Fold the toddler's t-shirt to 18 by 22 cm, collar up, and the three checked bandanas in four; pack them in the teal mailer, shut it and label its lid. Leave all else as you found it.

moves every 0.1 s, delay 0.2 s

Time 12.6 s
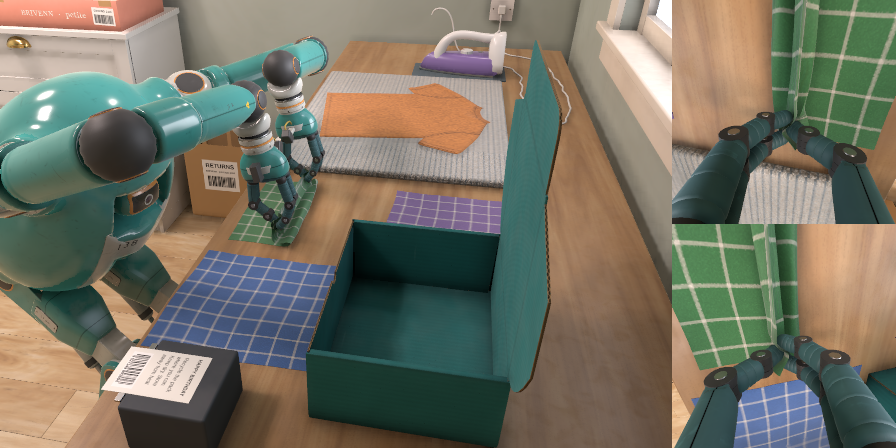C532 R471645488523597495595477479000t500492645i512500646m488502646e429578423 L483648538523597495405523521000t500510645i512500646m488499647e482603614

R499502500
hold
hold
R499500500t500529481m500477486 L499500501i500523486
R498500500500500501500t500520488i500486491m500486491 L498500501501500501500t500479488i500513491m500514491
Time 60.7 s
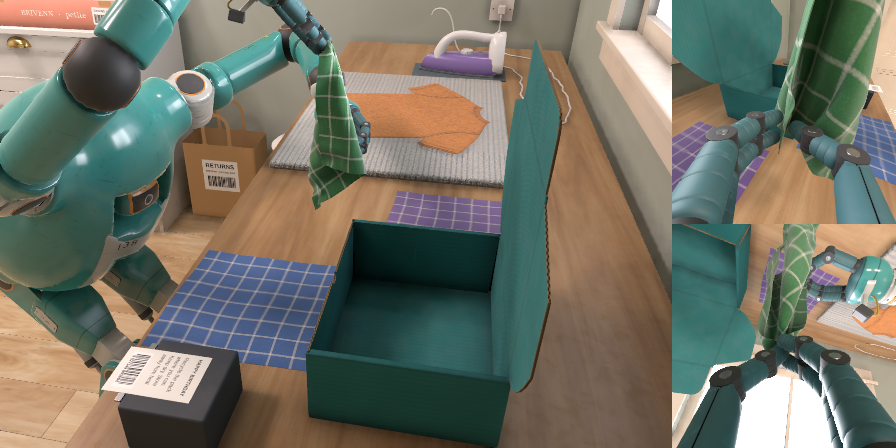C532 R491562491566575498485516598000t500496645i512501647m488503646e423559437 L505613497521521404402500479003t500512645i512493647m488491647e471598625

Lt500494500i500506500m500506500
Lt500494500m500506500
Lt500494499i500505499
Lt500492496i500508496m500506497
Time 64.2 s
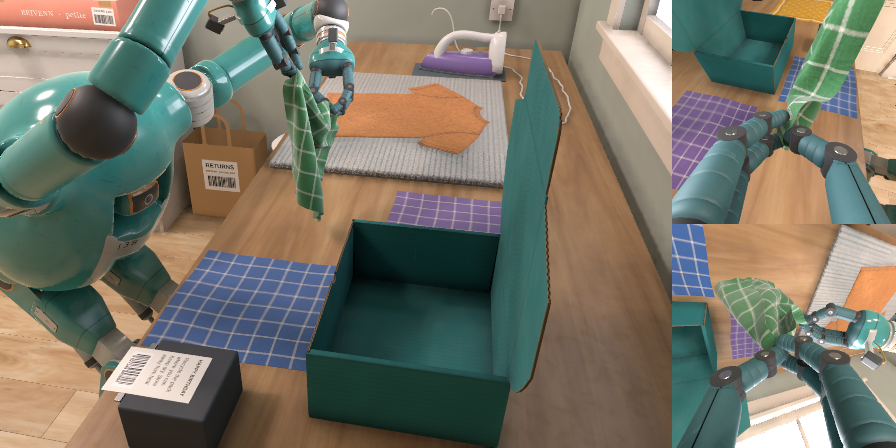C532 R478572489537586536493464593000t500495645i512501647m488502646e424572422 L496601516500562421400500500000t500503644i512497647m488500645e468593626

R489509501501503508500 L487490515511505499500e505495494
R488509501499503509500 L486490515511505499500e505496494
R487509501498503509500 L484492516511504499500e506496492
R487508502498503508500 L482490516511504499500
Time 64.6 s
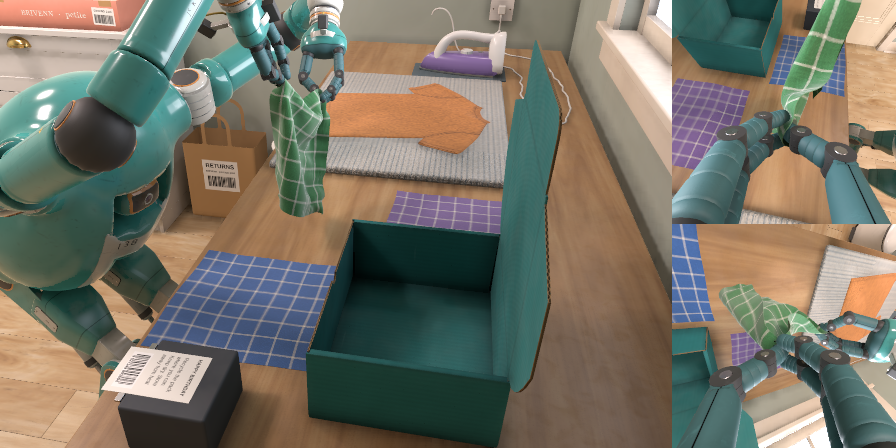C532 R473576490527589537501461592000t500495645i512501647m488502646e424573420 L491597523496574432400501507000t500503644i512498647m488500645e470591624

R486508502498503508500 L481490516511505499500
R486509502498503508500 L480490516511505499500
R486510502498504508500 L478490516511505499500
R486510502499504508500 L477490517511505499500
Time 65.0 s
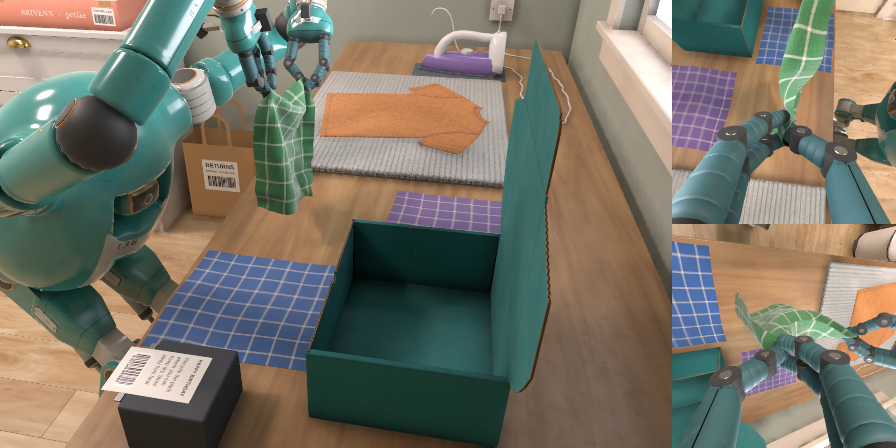C532 R467580490518592534510464593000t500495645i512501647m488502646e425573421 L483593530494584445401501514000t500503644i512498647m488500645e472589621

R486509502499503508500 L478491516510504499500
R487508501499503507500 L480492515509504499500
R489507502499502506500 L484494512508503499500
R493505501499501504500 L489496508506502500500
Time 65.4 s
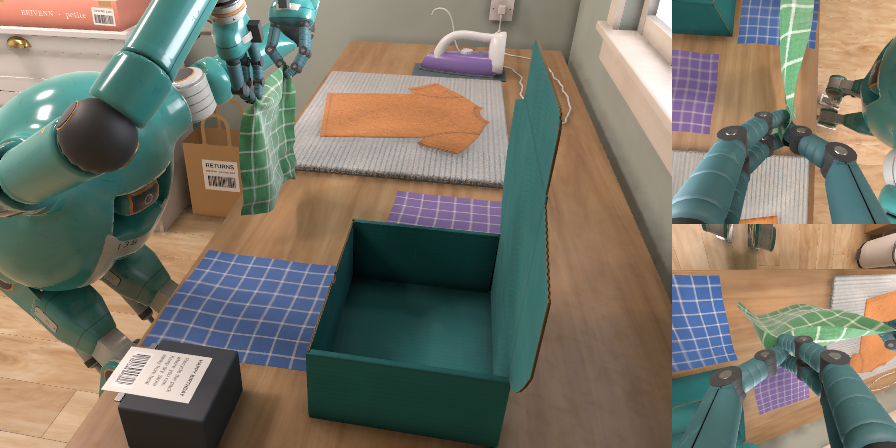C532 R460584491510594531518467593000t500495645i512501647m488502646e425574420 L473589538492591459402501520000t500503644i512498647m488501645e474586617

L494498504503502500500
R499501500
hold
hold
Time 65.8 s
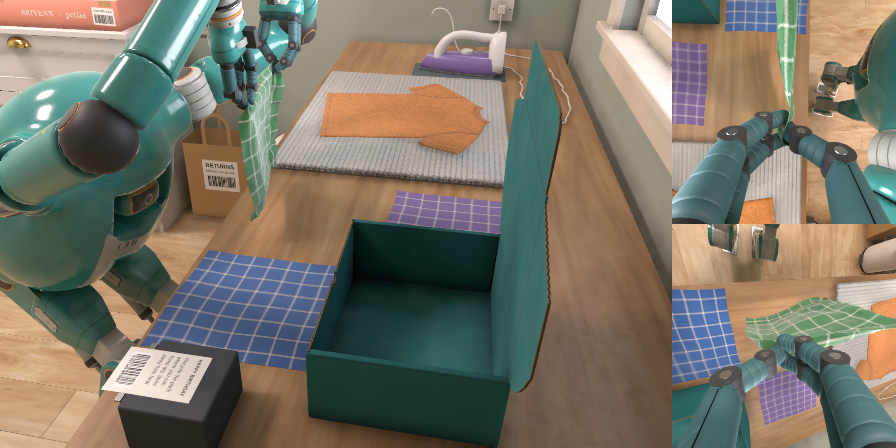C532 R458585492507595530520469593000t500495645i512501647m488502646e425574420 L470588540492593464403500522000t500503644i512498647m488501645e475585615

Rt500529480
hold
hold
hold
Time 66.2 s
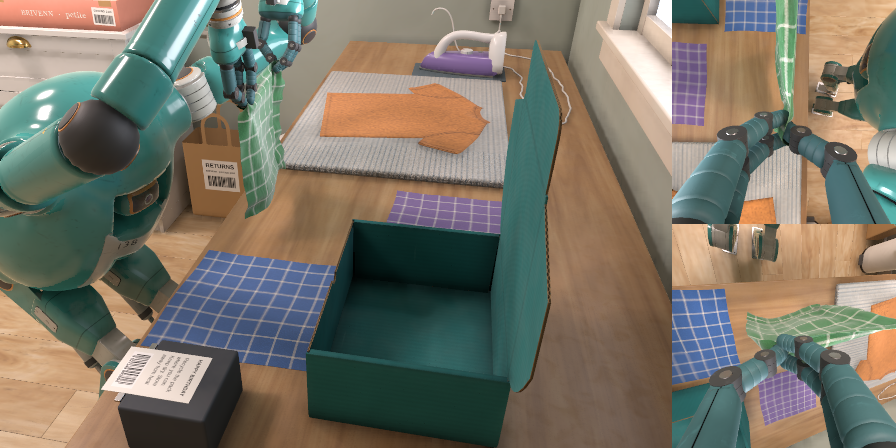C532 R458585492507595530520469593000t500495645i512501647m488502646e425574420 L470588540492593464403500522000t500503644i512498647m488501645e475585615

hold
hold
hold
hold
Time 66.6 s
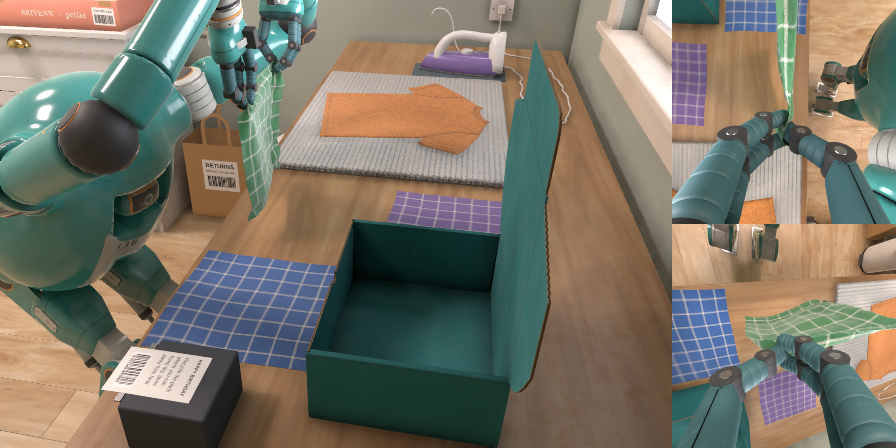C532 R458585491507595530520469593000t500495645i512501647m488502646e425574420 L470588540492593464403500522000t500503644i512498647m488501645e475585615

hold
hold
hold
hold
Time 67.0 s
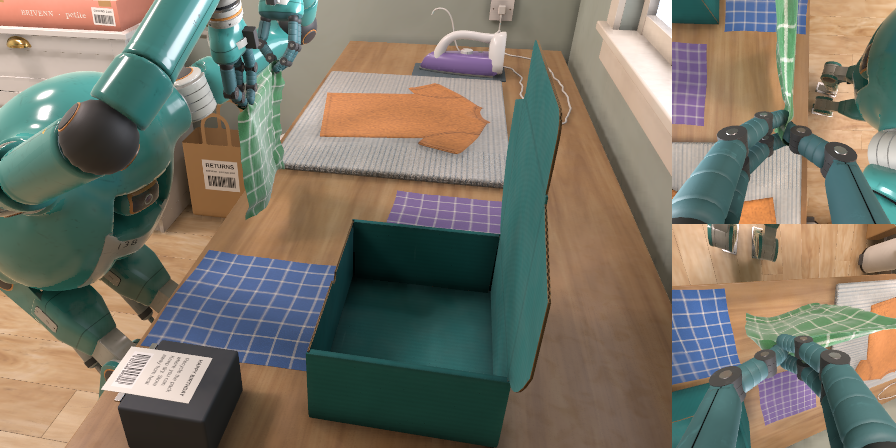C532 R458585491507595530520469593000t500495645i512501647m488502646e425574420 L470588540492593464403500522000t500503644i512498647m488501645e475585615

hold
hold
hold
hold
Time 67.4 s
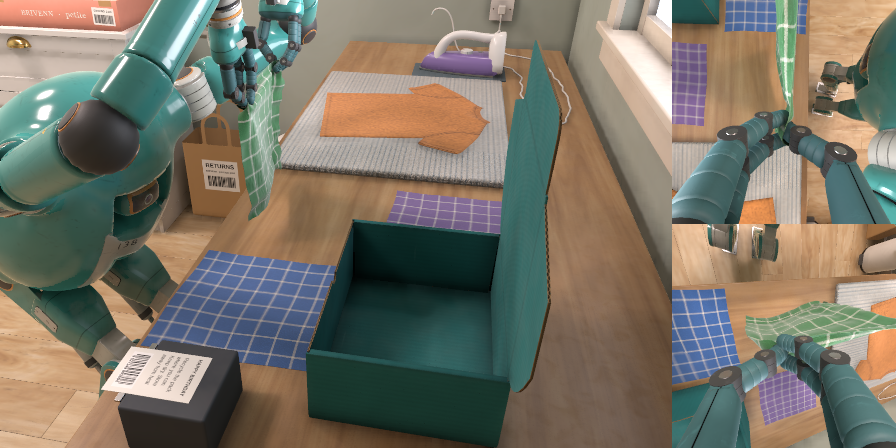C532 R458585491507595530520469593000t500495645i512501647m488502646e425574420 L470588540492593464403500522000t500503644i512498647m488501645e475585615

R495501501 L495501501e495498505
R489504502 L489503502
R485506503 L485506504
R486509503500500501500 L486510504
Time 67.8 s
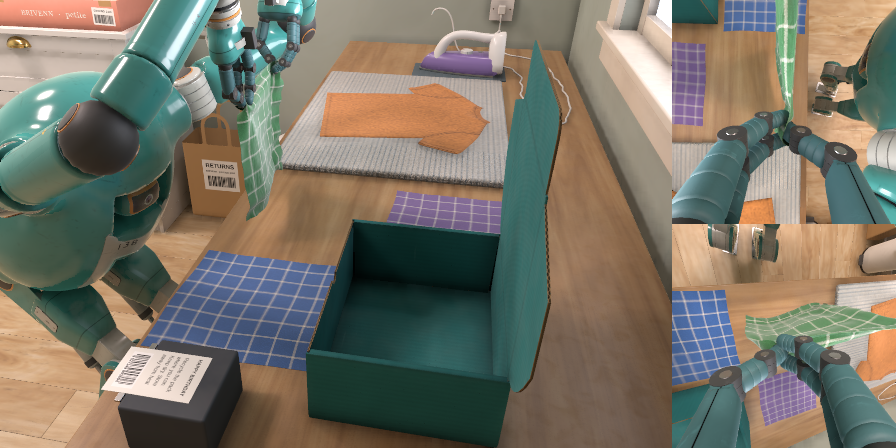C532 R456586492507595530520469593000t500495645i512501647m488502646e425574419 L468588540492593464403500522000t500503644i512498647m488501645e474585617

R491513501e496503492 L491513502
R497516500 L497515501
R504518498 L505518499
R511519497 L511519498501500500500
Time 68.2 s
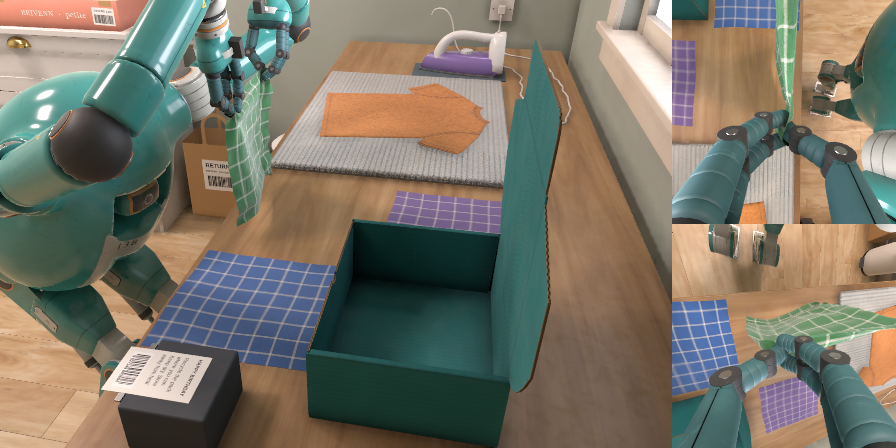C532 R452591493506595530520469593000t500495645i512501647m488502646e423576416 L463594541492593464403500522000t500503644i512498647m488501645e470586621

R514518497499500501500 L514518497502500500500
R514517497497501501500 L515516497503500500500
R514516497497500501500 L515516497504500499500
R515515497497500500500 L516515496504500499500
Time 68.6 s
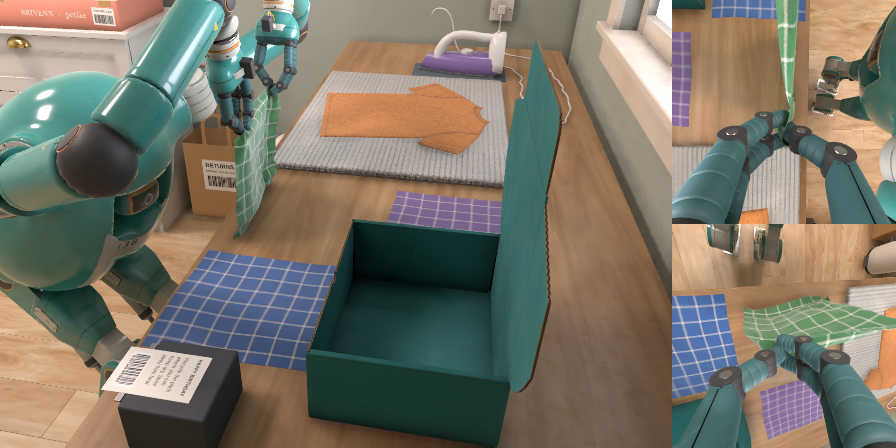C532 R458599492506596529521471593000t500495645i512501647m488502646e425581416 L469602540492594466403499522000t500503644i512498647m488501645e470588623

R516515496497500500500 L516515496504500499500
R516515496496500501500 L517514496503500499500
R516515496496500501500 L516515496503500499500
R515515497497500501500 L516515497504500499500
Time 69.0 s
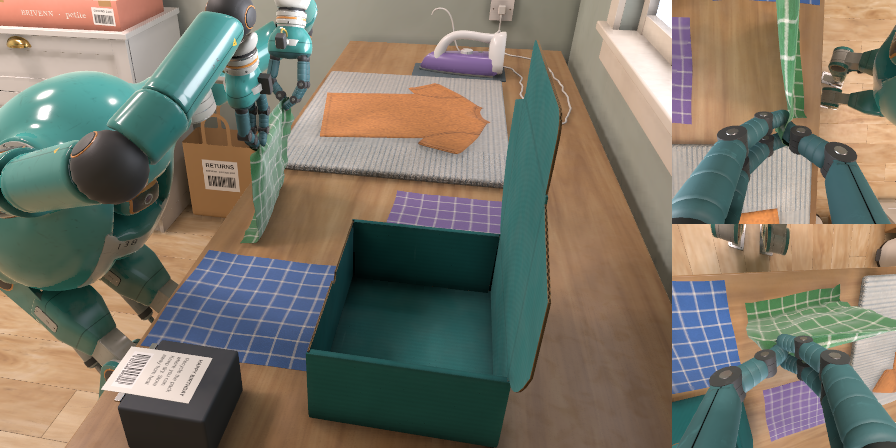C532 R464606490505597524521476595000t500495645i512501647m488502646e428584418 L476608538493596471403499522000t500503644i512498647m488501645e473589620

R515516496497501500500 L516515497504500499500
R515516497497500500500 L515515496503500499500
R515515497497500500500 L515515497503500499500
R515515497497500501500 L515515497504500499500
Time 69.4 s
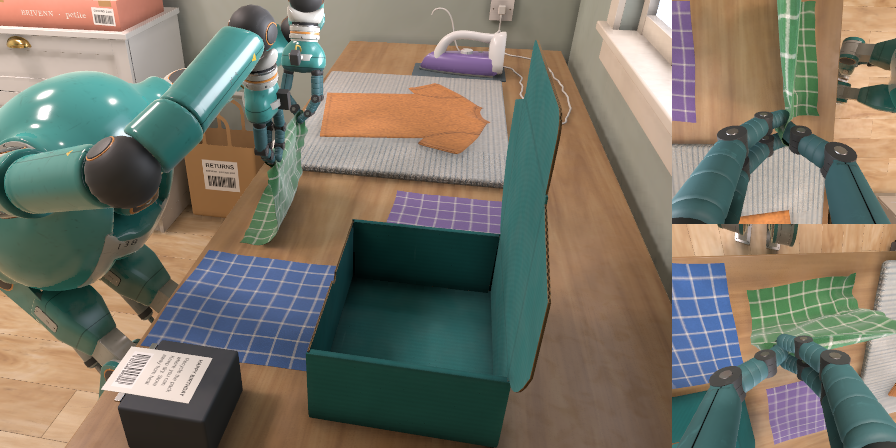C532 R471613489504598520521480596000t500495645i512501647m488502646e431587420 L482615537494597477403499522000t500502644i512498647m488501645e476591617

R515516497497500501500e504503505 L515516497504500499500
R515517496497500500500 L515516497503500499500
R513515497497500500500 L514514497503500499500
R512513497 L512513497503500499500e504501495
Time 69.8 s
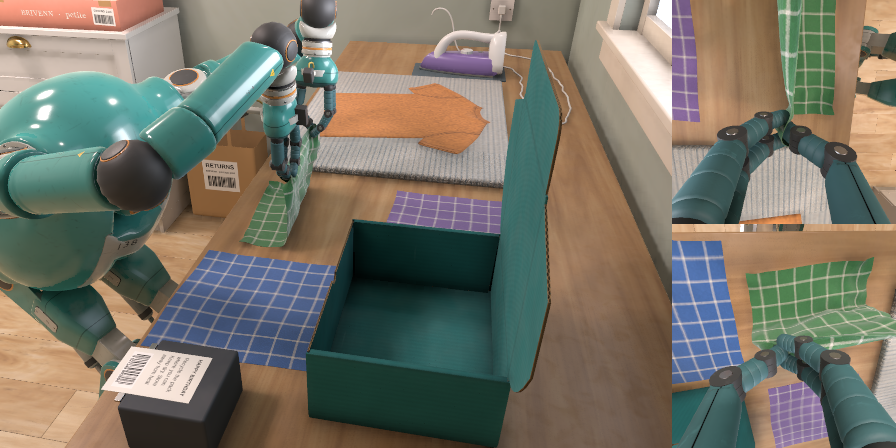C532 R478620487503599515521484596000t500495645i512501647m488502646e433589422 L489622536495598482403499522000t500502644i512498647m488501645e479594614

R510510497498500500500 L509511498503500499500
R506507498 L507507498
R503504499499501500500
hold
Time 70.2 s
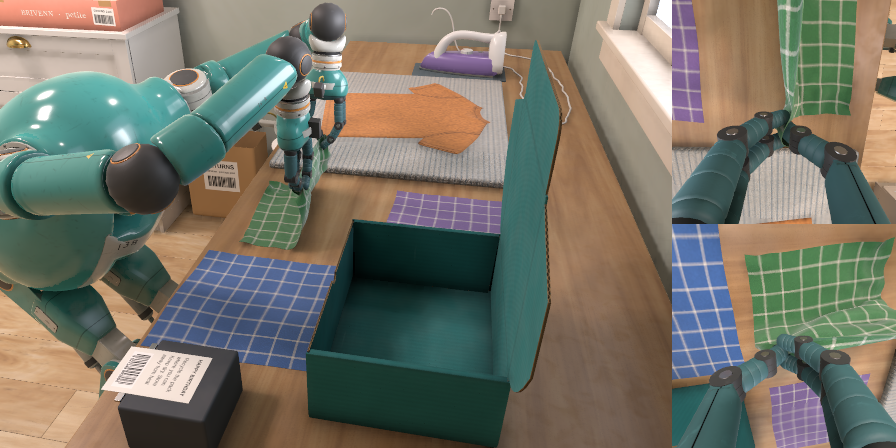C532 R482624486502599513521487597000t500496645i512501647m488502646e435591424 L493627534496599485403499522000t500502644i512498647m488501645e481595612

R500500500 L500500501
hold
hold
hold
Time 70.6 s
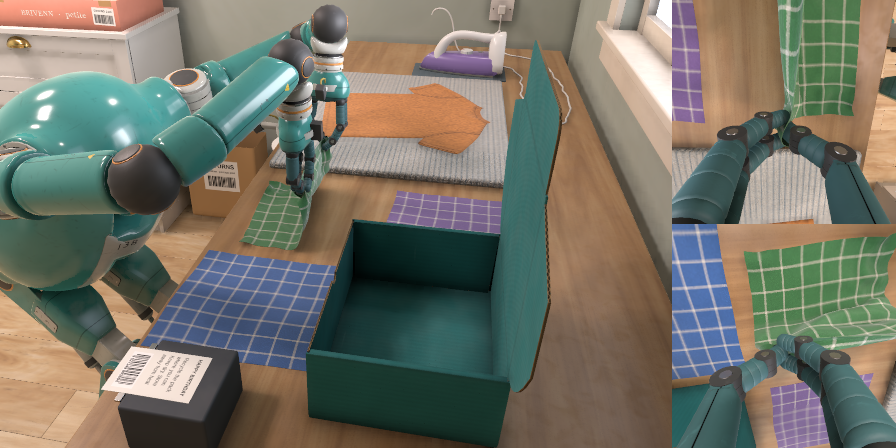C532 R482625486503599513522487597000t500496645i512501647m488502646e435591424 L493627534496599485403500522000t500502644i512498647m488501645e481595612

hold
R502502499499499500500 L499502500501499500500
R505506497499498500500 L498504499501498500500
R506510496498498500500 L496506499501498500500
R504512497498498500500 L495509499501498500500
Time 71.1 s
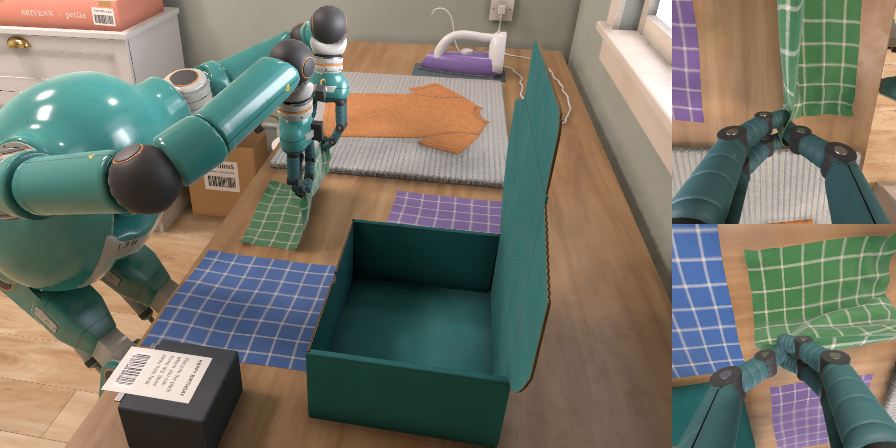C532 R483626486502599512520488597000t500496645i512501647m488502646e435592424 L493628534496599486402499521000t500502644i512498647m488501645e481595612

R499513498498498498500 L492512500502498500500
R493514500497498496500 L489513501502498500500
R488514501497499496500 L487514502502498500500
R485514502497499496500 L485515503
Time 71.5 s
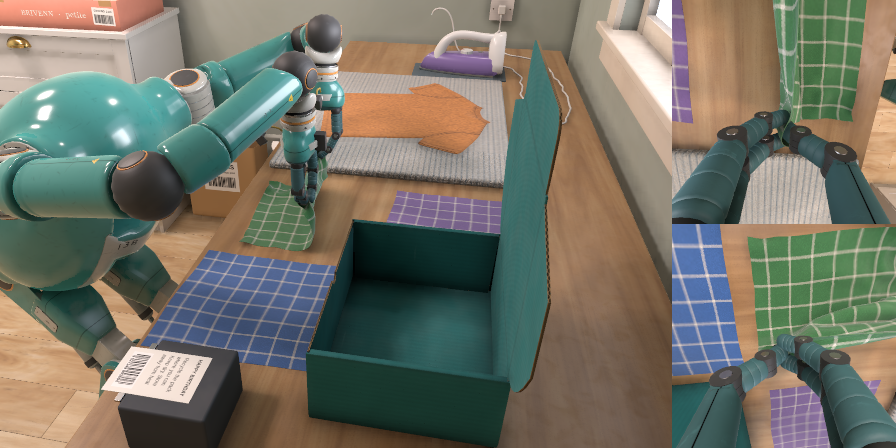C532 R483631485505599509517490598000t500496645i512501647m488503646e435594423 L490633534497599488402499518000t500502644i512498648m488501645e481596612

R484514502498499496500 L485515503501499500500
R484513502498499496500 L485514503502498500500
R485513501498499496500 L486515503
R485514501498500496500e495501492 L486515502501499500500
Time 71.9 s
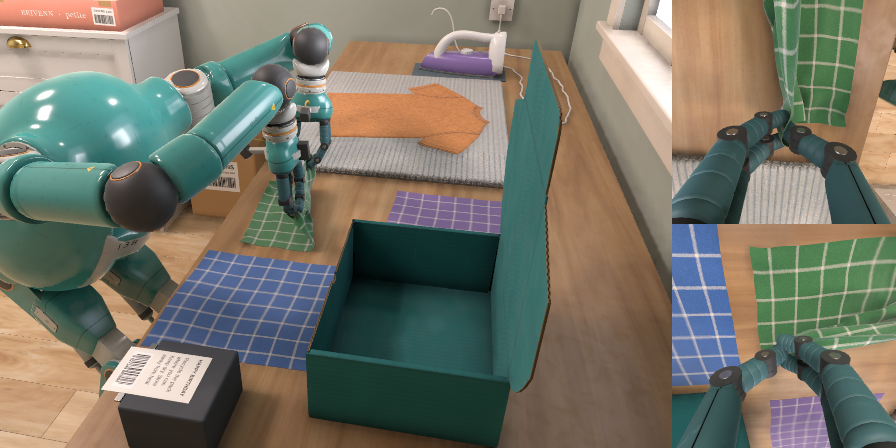C532 R477637486511599505515493599000t500496645i512501647m488503646e434596419 L483639535497599490401499515000t500502644i512498648m488501645e480597614

R485514501498500496500 L486514502501499500500
R486514502498499496500 L486514502502500500500
R487513501498499497500 L487514502502500500500
R488512501498500497500 L488513502
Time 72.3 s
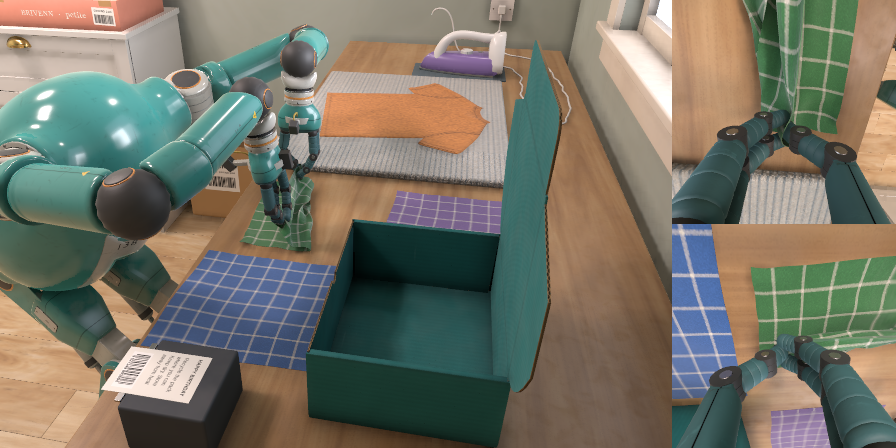C532 R471643487517598503513495599000t500496645i512501647m488503646e432597417 L477645536498600492401499514000t500502644i512498648m488501645e480598615

R490509501 L490509501501499500500
R493506501499500498500 L493506501
R496504500 L496504501
hold
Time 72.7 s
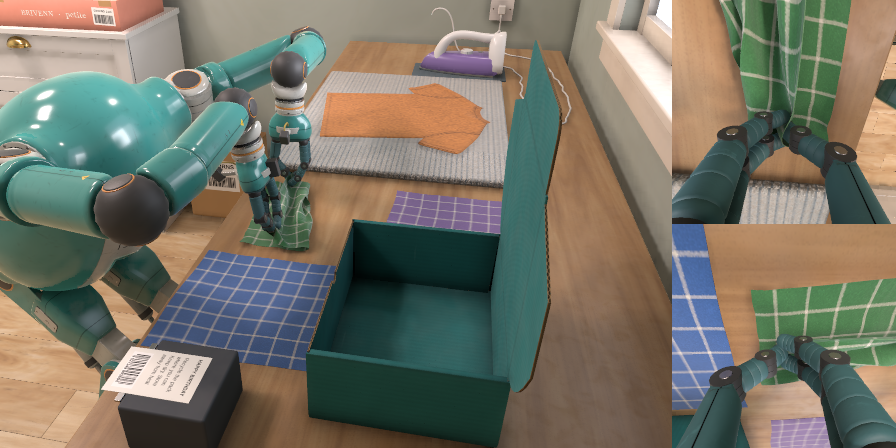C532 R467647487521598501513496599000t500496645i512501647m488503646e432598416 L473649536498600493401499513000t500502644i512498648m488501645e480598615

hold
hold
hold
R502496499500500501500 L502496500
R505493498 L504492499
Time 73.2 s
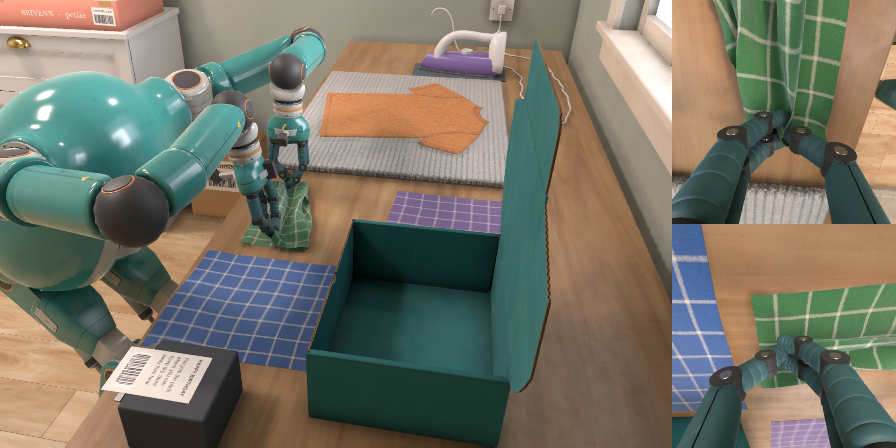C532 R467647488521598501513496599000t500496645i512501647m488503646e432599416 L473650536498600493401499513000t500502644i512498648m488501645e480599615

R508489498501500502500 L507488499500501500500
R510487498 L510486499
R512485497501501502500 L512483499
R514484497501501503500 L513482498499501500500e500495499
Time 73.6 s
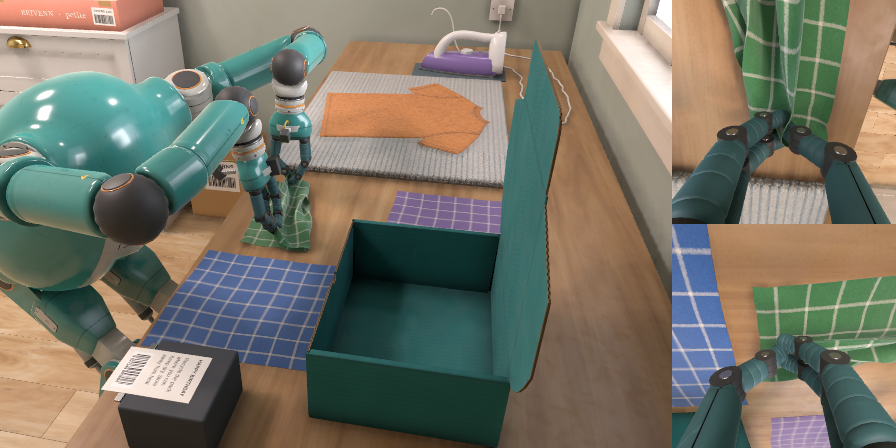C532 R469644487519598502513495599000t500496645i512501647m488503646e432597416 L475646536498600493401499514000t500502644i512498648m488501645e480598614

R514484497501500503500 L514483498e500493497
R515485497501500503500 L515484498
R515486496501501503500 L516485498
R515487496501501503500 L516485498500501500500
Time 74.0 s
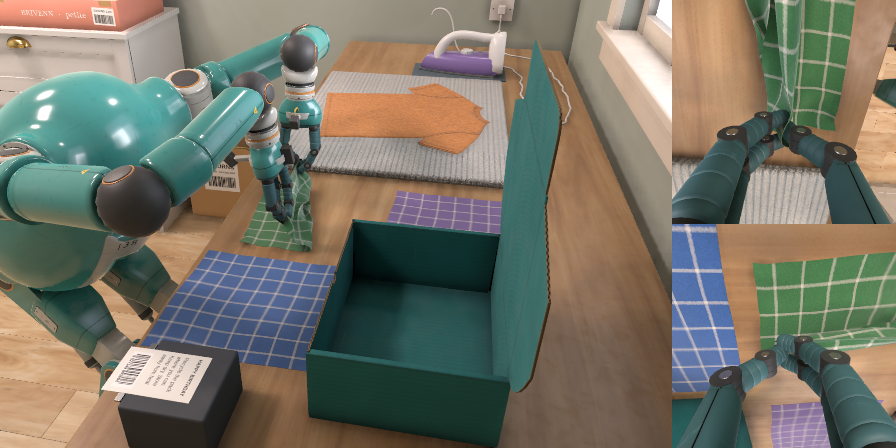C532 R475637486515599504514494599000t500496645i512501647m488503646e433595419 L481639535498600492401499515000t500502644i512498648m488501645e481596613

R516486497501500503500 L517485498
R517486497500500503500 L518486498
R518489497500500503500 L519488498
R518492497501500503500 L520491498
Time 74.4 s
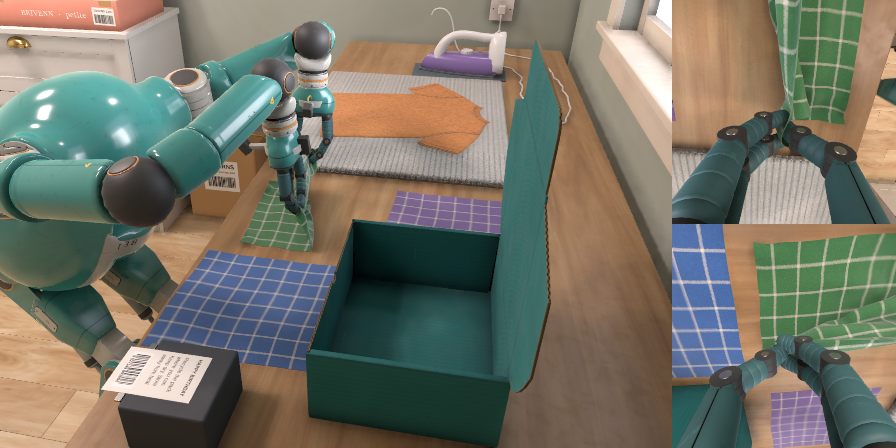C532 R481632485510599505514493599000t500496645i512501647m488503646e435593422 L488633534498600492401499515000t500502644i512498648m488501645e483595610

R518499496500500503500 L520499498
R519507496500500503500 L520507498
R519513496500500503500 L520514498
R517515496500500503500 L518517497
